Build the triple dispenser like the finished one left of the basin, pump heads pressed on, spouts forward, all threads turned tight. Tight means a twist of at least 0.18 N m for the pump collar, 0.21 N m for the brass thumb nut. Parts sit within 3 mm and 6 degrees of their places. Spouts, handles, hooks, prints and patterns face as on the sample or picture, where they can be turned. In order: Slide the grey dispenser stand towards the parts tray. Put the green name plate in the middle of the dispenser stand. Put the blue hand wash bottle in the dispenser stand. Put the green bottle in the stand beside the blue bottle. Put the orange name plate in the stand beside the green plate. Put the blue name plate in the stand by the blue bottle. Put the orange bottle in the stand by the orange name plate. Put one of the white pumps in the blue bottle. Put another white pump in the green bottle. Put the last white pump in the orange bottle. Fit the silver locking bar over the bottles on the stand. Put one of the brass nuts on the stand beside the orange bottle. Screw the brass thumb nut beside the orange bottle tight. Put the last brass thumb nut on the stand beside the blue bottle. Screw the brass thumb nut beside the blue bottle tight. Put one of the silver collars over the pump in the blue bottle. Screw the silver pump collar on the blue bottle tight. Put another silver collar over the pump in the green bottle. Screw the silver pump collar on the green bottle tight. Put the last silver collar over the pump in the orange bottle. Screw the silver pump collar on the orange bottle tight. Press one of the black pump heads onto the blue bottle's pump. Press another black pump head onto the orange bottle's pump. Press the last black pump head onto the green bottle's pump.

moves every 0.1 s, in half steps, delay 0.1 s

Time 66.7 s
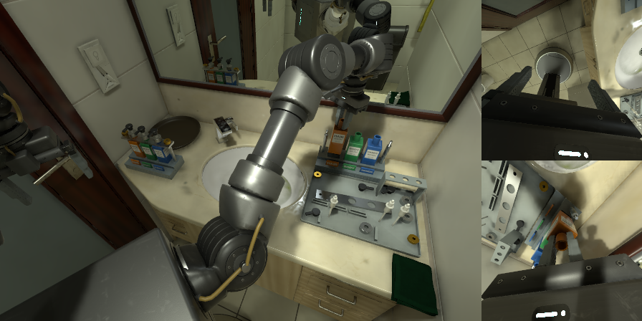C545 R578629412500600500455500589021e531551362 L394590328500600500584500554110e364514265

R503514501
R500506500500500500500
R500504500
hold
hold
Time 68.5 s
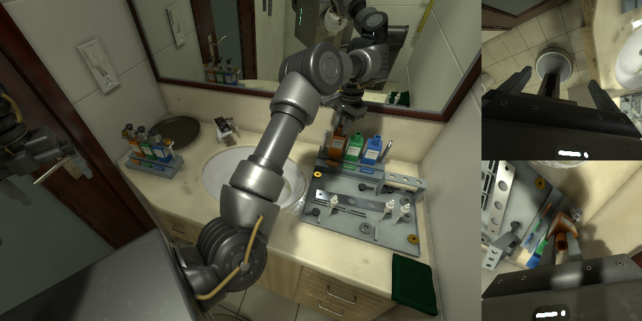C545 R579635412500600500455500589021e532556365 L394590328500600500584500554110e365514265

R499510498
R499510498
R499510498
R500510500
R500510500
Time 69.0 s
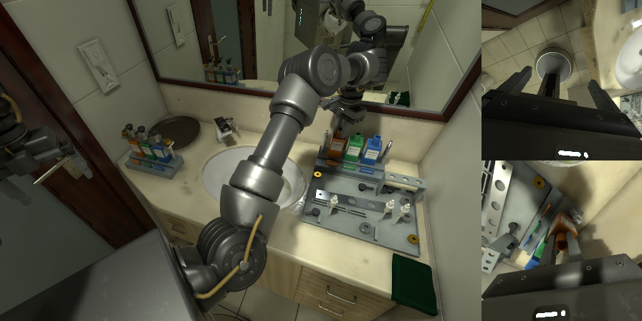C545 R579638412500600500455500589021e532557366 L394590328500600500584500554110e365514265

R500508500
R499504498
hold
hold
hold
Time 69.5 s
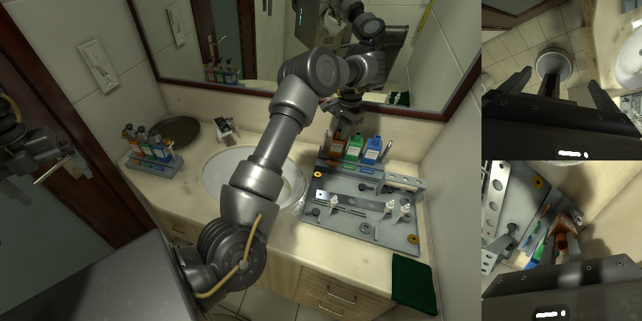C545 R579640412500600501455499589021e531558367 L394590328500600500584500554110e365514265

R500502500500500500511
hold
hold
hold
R500492500
R499472498
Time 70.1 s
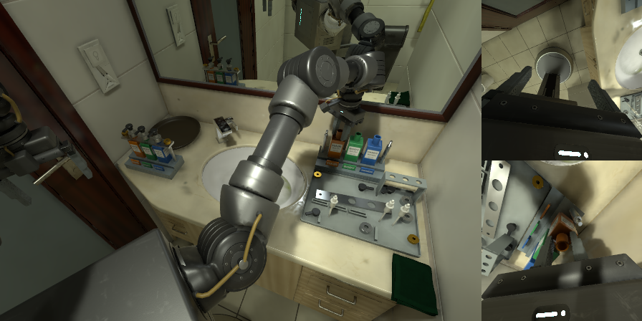C545 R579640412500600501455500589032e531558367 L394590328500600500584500554110e365514265

R499444498
R499410498
R503392489
R511396462501500497500
R522430428502500495500
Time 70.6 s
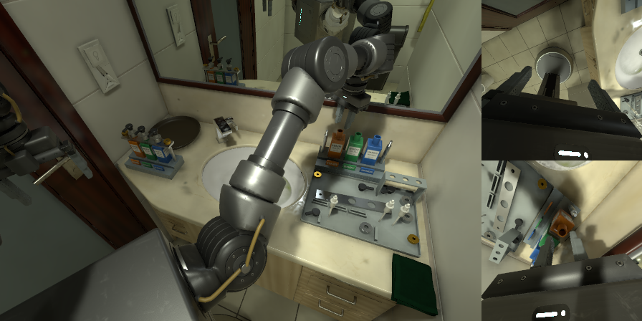C545 R579624412500600501455499589032e533550361 L394590328500600500584500554110e365514265

R531480398503500494500
R536520379502502492500
R540536370504502491500
R540538370504502491500
R540538370504500491500
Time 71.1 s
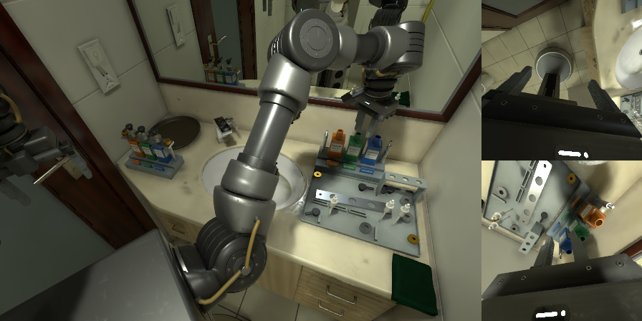C545 R587620387506600504455499589032e524541358 L394590328500600500584500554110e365514265

R540536370503500489500
R542538369503502489500
R541538372503502489500
R539536376502500492500
R532536393502500492500
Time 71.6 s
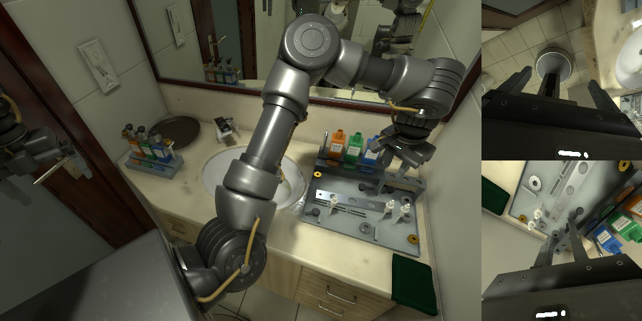C545 R597629354515599508456499590032e528544359 L394590328500600500584500554110e365514265

R521538427
R511534462
R504524486
R502514499
R501508502
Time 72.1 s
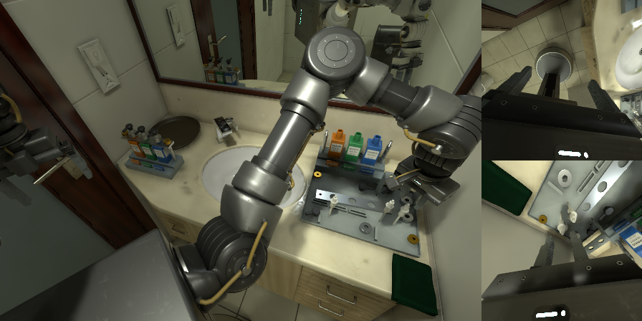C545 R603638338518598510456499590032e537548356 L394590328500600500584500554110e365514265

hold
hold
hold
R503512501500500500494
R506524503
R507534505
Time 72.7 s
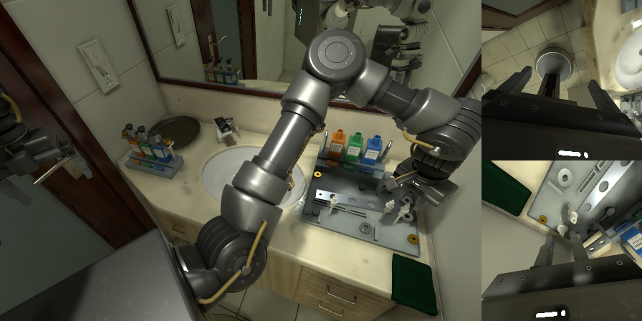C545 R603639338518598509456500590028e538549356 L394590328500600500584500554110e365514265

R507536505
R505532502
R503522501
R500510500
hold
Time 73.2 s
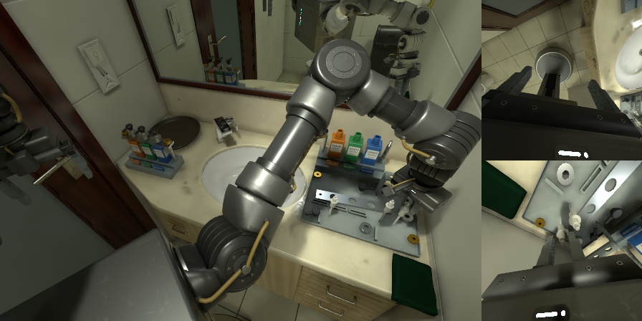C545 R605647339518598509456500590026e541554357 L394590328500600500584500554110e365514265

hold
R500500500501500497483
hold
R500498500500500500500
hold
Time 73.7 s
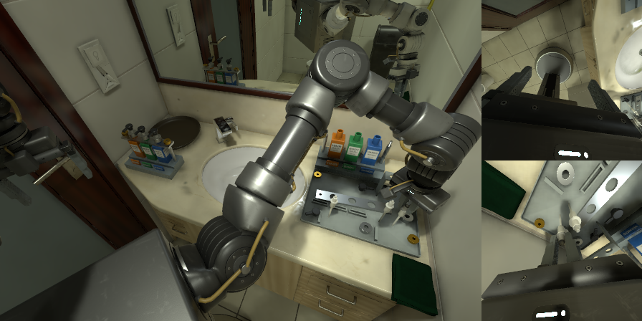C545 R605648339519598509456500590011e541554357 L394590328500600500584500554110e365514265

hold
R497486499
R495472503
R489456522
R484448545
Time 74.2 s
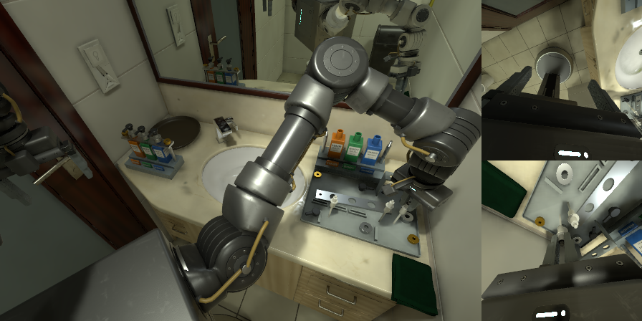C545 R604644339519598509456500590011e540553357 L394590328500600500584500554110e365514265

R480438575
R476432598
R480426612500498500500
R485426613
R497424614
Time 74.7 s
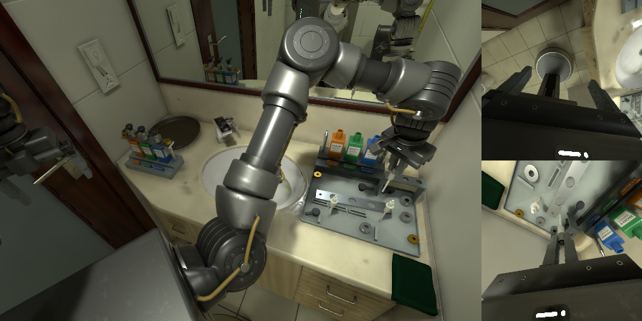C545 R599628362519598509456500590011e527545360 L394590328500600500584500554110e365514265

R507424612
R519424613
R527426611501498502500
R532436599
R531446586
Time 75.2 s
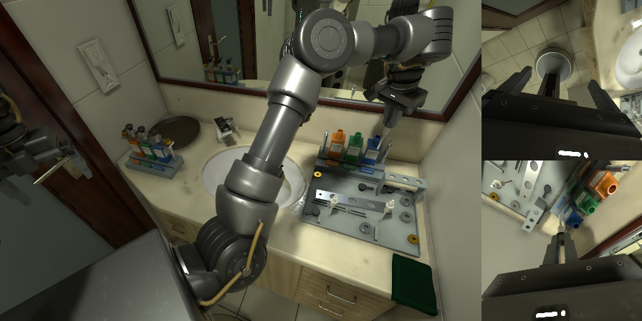C545 R602609390518598509455500589011e529540355 L394590328500600500584500554110e365514265

R524476560
R515502535
R506516515
R503514505
R500508500
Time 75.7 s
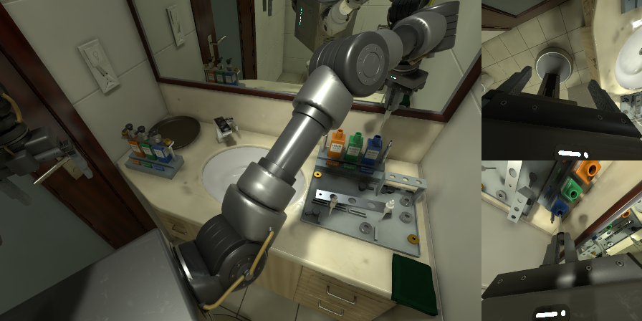C545 R607606401518598509455500589011e543547349 L394590328500600500584500554110e364514265

R499504498
hold
hold
R500500500
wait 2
R500514500
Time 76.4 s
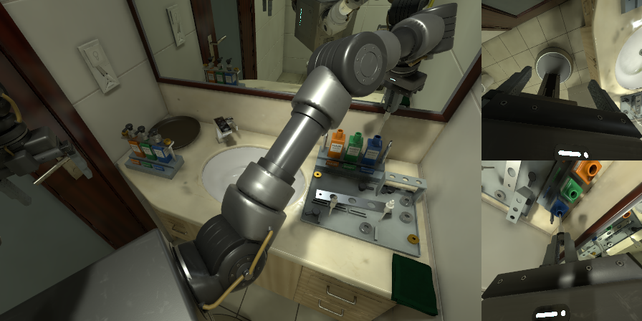C545 R607607401518598510455499589011e543547350 L394590328500600500584500554110e365514265

R501528502
R500542500
R500546500
R500550500
R500548500
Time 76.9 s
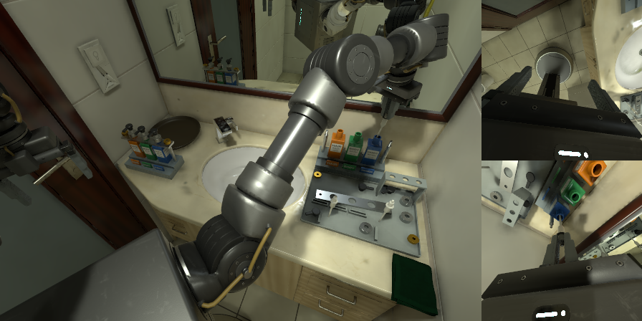C545 R607614401518598510455500589011e541549353 L394590328500600500584500554110e365514265

R499550498
R499550498
R500548500
R500544500
R499534498
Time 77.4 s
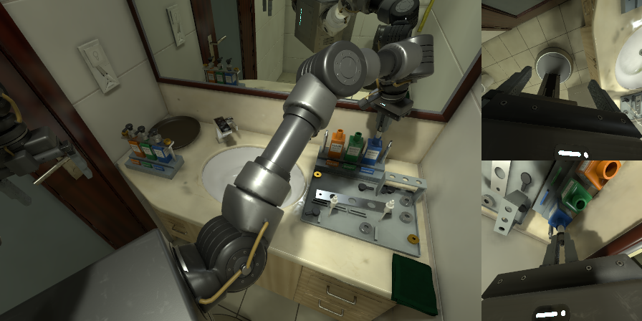C545 R607627401518598510455500589011e539554359 L394590328500600500584500554110e365514265

R499524498
hold
hold
R500500500
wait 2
R500500500500500500515
hold
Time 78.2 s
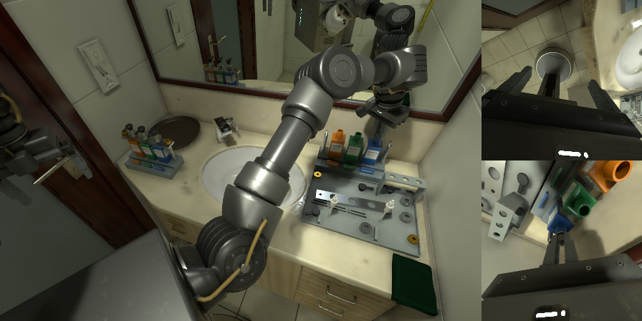C545 R607632401518598510455499589011e539557361 L394590328500600500584500554110e365514265

hold
hold
R496492497
R489478492
R475468475
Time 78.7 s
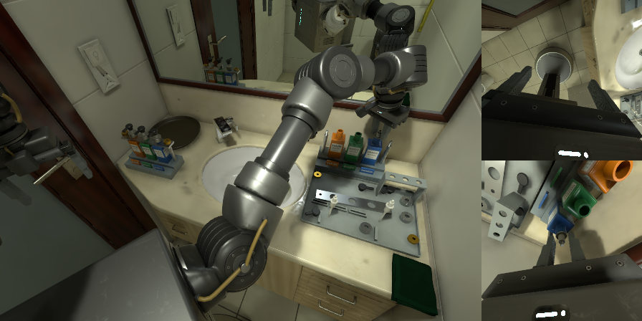C545 R607632401518598510455500589026e539557361 L394590328500600500584500554110e365514265

R458464448499500503500
R446478418497500506500
R446498398494502510500
R455516381492502511500
R469522373492502514500
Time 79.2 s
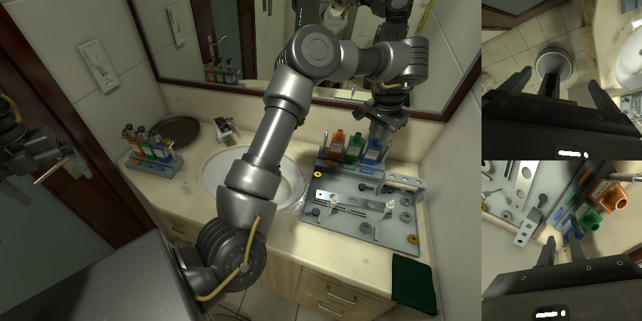C545 R597627386515599508455499589026e527547362 L394590328500600500584500554110e365514265

R484522372492500514500
R500520372493500513500
R511520375493502513500
R516520388493502513500
R514524414
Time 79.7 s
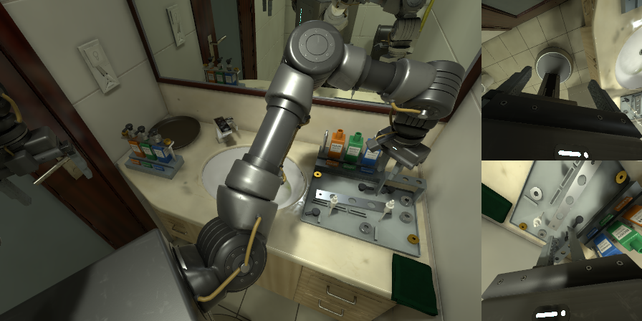C545 R594632355504600503456499590026e530546359 L394590328500600500584500554110e365514265

R509528450497500504500
R505526479
R501518493
R499510498
R500504500
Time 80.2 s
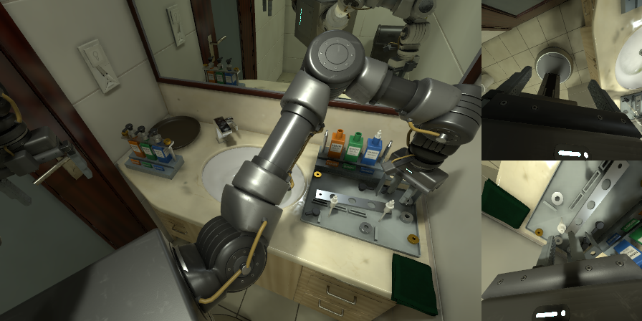C545 R596638343500600501456500590026e538550357 L394590328500600500584500554110e365514265

R500502500
hold
hold
R498514501
R497528499498500501500
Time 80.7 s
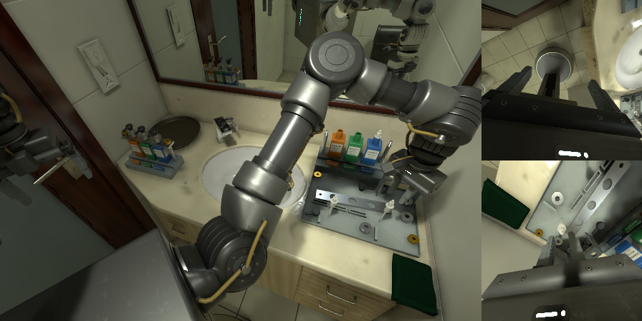C545 R596639343500600501456500590026e538550357 L394590328500600500584500554110e365514265

R497538499
R500538500
R500530500
R499520498
R499510498
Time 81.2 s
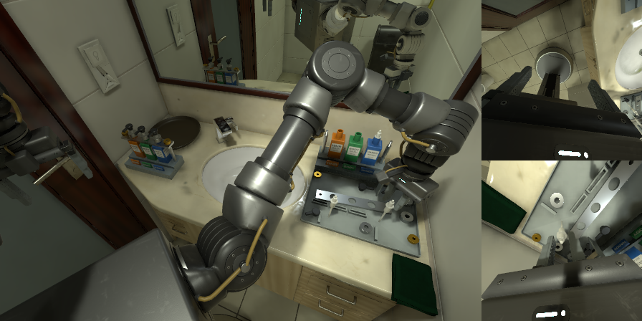C545 R596647343500600500456500590026e540555359 L394590328500600500584500554110e365514265

hold
R500500500
hold
hold
R500500500500500500483
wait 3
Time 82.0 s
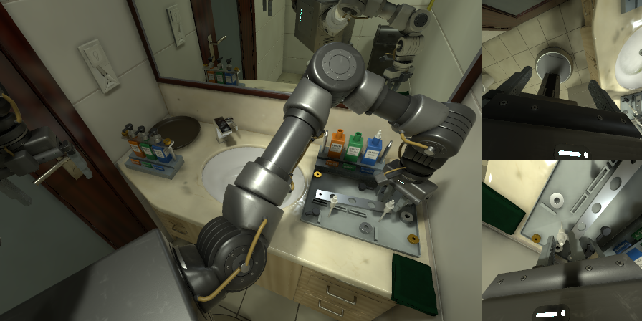C545 R596648343500600500456500590023e540556359 L394590328500600500584500554110e365514265

hold
hold
R500492500
R498478501
R498462513
R498452533
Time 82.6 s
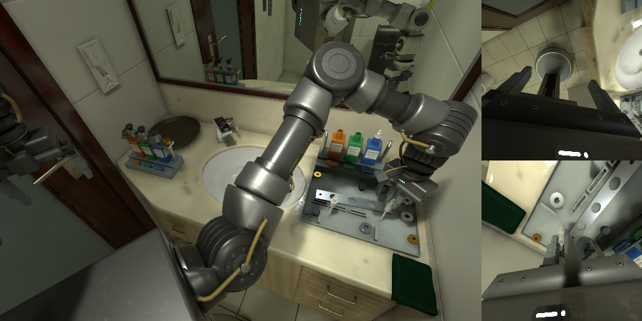C545 R596647343500600500456500590011e539555359 L394590328500600500584500554110e365514265

R496442564500498500500
R496434591
R495428610
R495426615
R493426616
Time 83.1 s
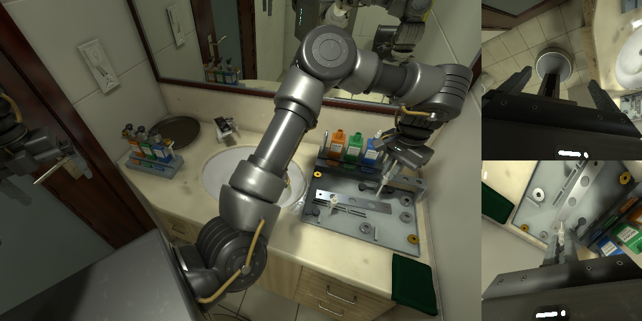C545 R595632360500600499456501590011e533547358 L394590328500600500584500554110e365514265

R494426613500498500500
R495428615
R496428617
R497432609
R496436600502498499500
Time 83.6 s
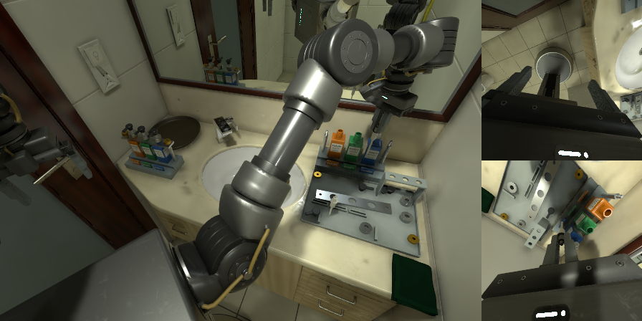C545 R593613390500600499455501589011e540543350 L394590328500600500584500554110e364514265

R497460577
R497492548503500501500
R497514524
R500516509
R501510502
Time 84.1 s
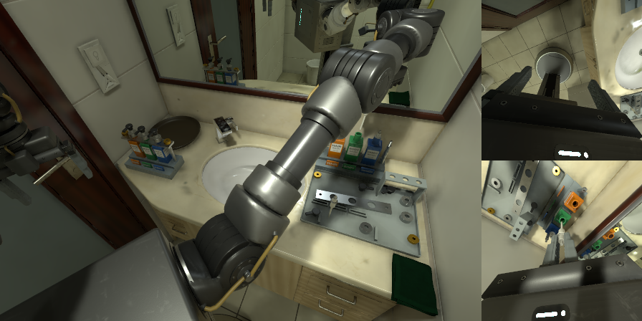C545 R593605407500600500455500589011e548553349 L394590328500600500584500554110e365514265

R499506498
R499504498
hold
hold
R500500500
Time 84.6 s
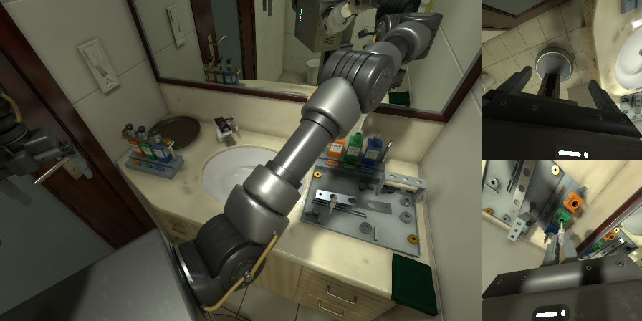C545 R593607407500600500455500589011e548553350 L394590328500600500584500554110e365514265

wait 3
R500514500
R502528499
R502540499
R500546500
R499550498
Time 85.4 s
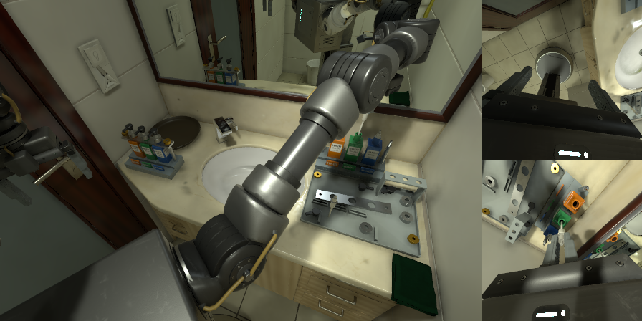C545 R593612407500600500455500589011e548554351 L394590328500600500584500554110e365514265

R499550498
R500548500
R500548500
R499548498
R499544498
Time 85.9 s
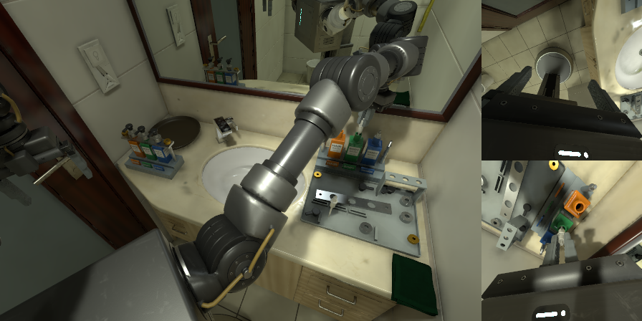C545 R593625407500600500455500589011e546557355 L394590328500600500584500554110e365514265

R500534500
R500522500
R499512498
hold
hold
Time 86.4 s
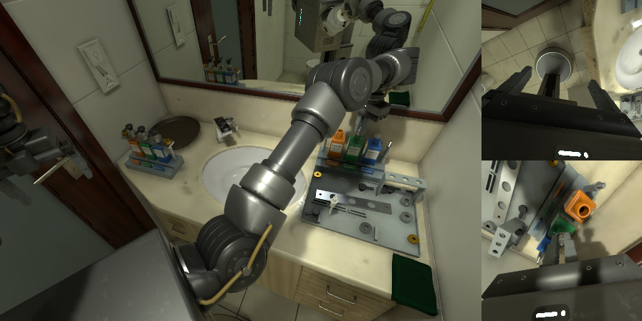C545 R593633407500600500455500589011e544560358 L394590328500600500584500554110e365514265

hold
R500500500500500500515
hold
hold
hold
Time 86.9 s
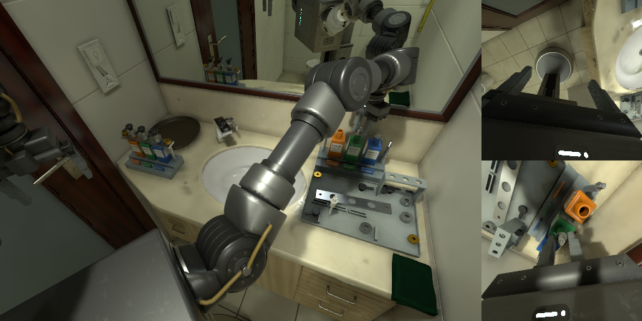C545 R593633407500600500455500589026e544560358 L394590328500600500584500554110e365514265

R500496500
R496480497
R486466492
R452472472
R416490448
R391502430
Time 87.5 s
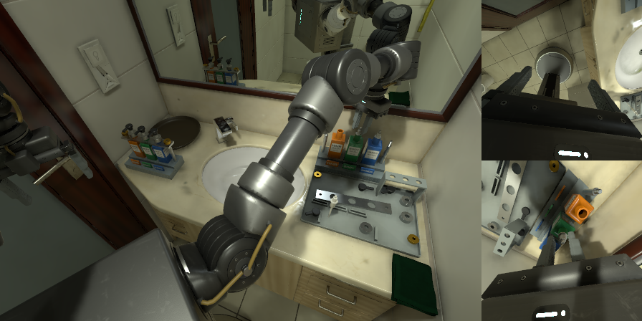C545 R590629404500600500454500589026e539554358 L395590328500600500584500554110e365514265

R385506420
R395512405498502501500
R416514389
R439514374
R462512366
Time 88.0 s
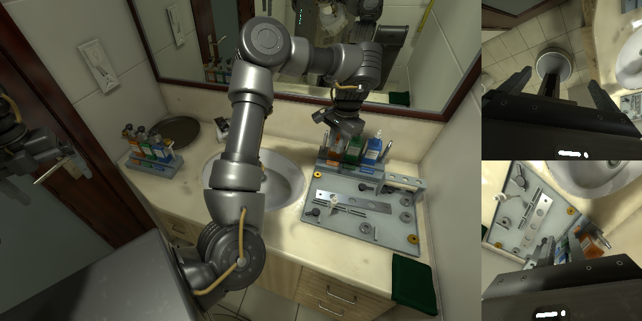C545 R564631383500600500455500590026e504544369 L394590328500600500584500554110e365514265

R477512364498502501500
R487514373
R492522404
R496528438
R500526470
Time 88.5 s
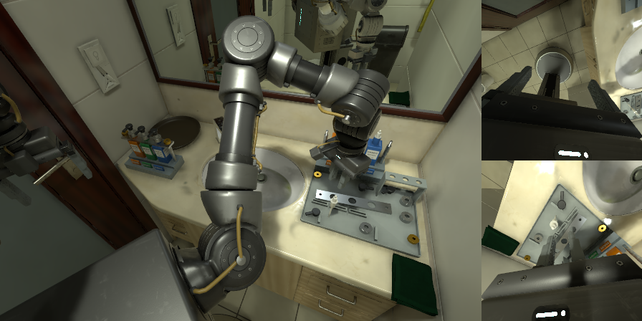C545 R558634352500600501456499590026e501544370 L394590328500600500584500554110e365514265

R500518488
R499510498
R499506498
hold
hold
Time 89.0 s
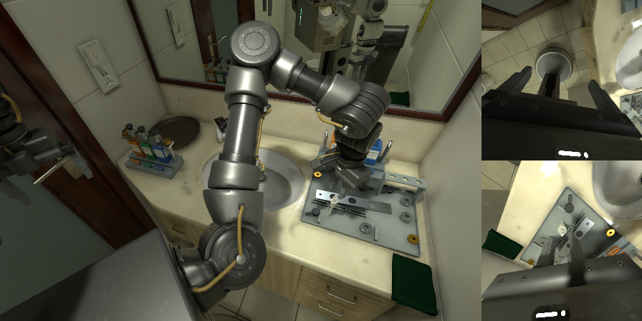C545 R558639349500600500456500590026e504547371 L394590328500600500584500554110e365514265

hold
R501512502
R501526502
R501536502
R501538502
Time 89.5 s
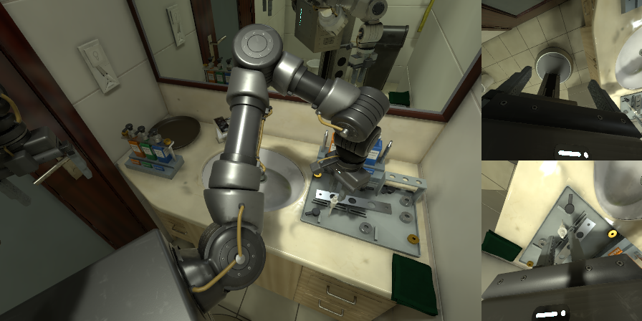C545 R558642349500600500456500590026e505548372 L394590328500600500584500554110e365514265

R500532500
R499522498
R499510498
hold
R500500500
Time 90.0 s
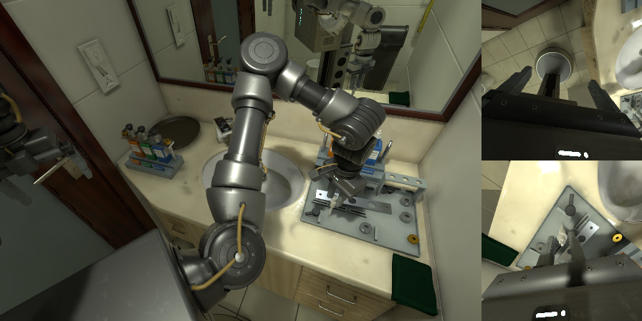C545 R558648349500600500456500590026e507553374 L394590328500600500584500554110e365514265

hold
hold
R500500500500500500483
hold
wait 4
R500492500
